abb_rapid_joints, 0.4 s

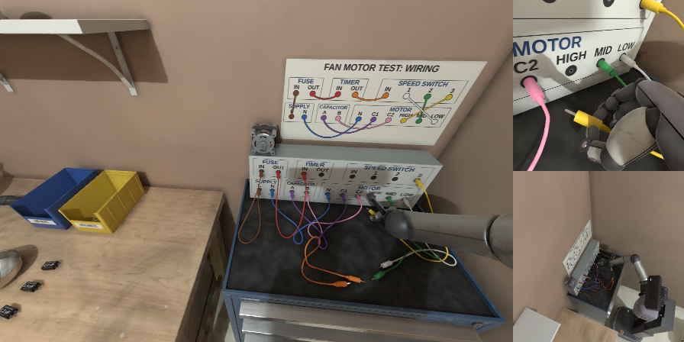R joints 130 40 7 93 42 26 -16, 610 -353 994, 50 27 -82, 47 -88 0, 2, tips 14 28 90, 15 48 92, 6 38 53, -8 36 47. Torso joints 844. Base. Head 6 38. Camera 137 6 1530, 78 8 -61, 10 -100 0
MoveAbsJ [130.0,40.2,7.1,92.8,42.0,26.0,-16.1], vmax, fine, tool0;
g_MoveTo 2.2;
Set_thumb [14.1,27.9,90.1];
Set_index [15.3,47.6,92.1];
Set_middle [5.5,37.9,52.6];
Set_ring [-8.2,35.6,47.2];
Set_torso [843.9];
Set_base [0.0,0.0,0.0];
Set_head [5.7,37.9];

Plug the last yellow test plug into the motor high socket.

MoveAbsJ [131.7,37.6,5.1,91.7,57.9,24.8,-19.3], vmax, fine, tool0;
g_MoveTo 0.0;
Set_thumb [15.0,34.1,87.6];
Set_index [16.2,41.4,89.0];
Set_middle [5.5,38.1,52.7];
Set_ring [-8.2,35.7,47.0];
Set_base [0.1,0.0,0.0];
Set_head [5.6,37.9];
